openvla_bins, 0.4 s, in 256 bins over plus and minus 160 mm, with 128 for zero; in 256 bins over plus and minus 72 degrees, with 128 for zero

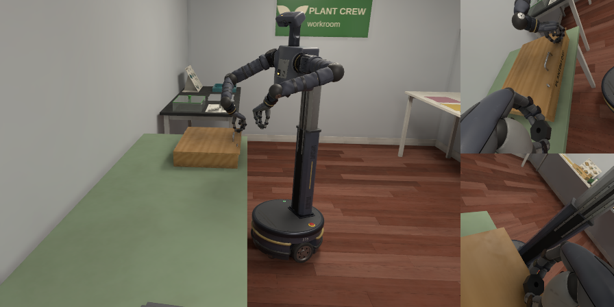R 56 -164 2475, -1 94 33, 90 -13 42, 26, tips 14 25 124, 24 65 124, 7 68 124, -10 43 55, -22 42 51. L 173 -155 1971, -2 94 33, 60 28 -75, 26, tips 14 -25 124, 23 -65 125, 7 -67 125, -10 -43 56, -22 -42 51. Base. Camera 1588, 2 -94 -33

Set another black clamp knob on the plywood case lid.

128 128 127 127 168 143 31 128 128 128 128 128 128 128 128 128 128 128 128 128 128 128 128 128 128 128 128 128 28 128 128 128 128 128 128 128 128 128 128 128 128 128 128 128 128 128 128
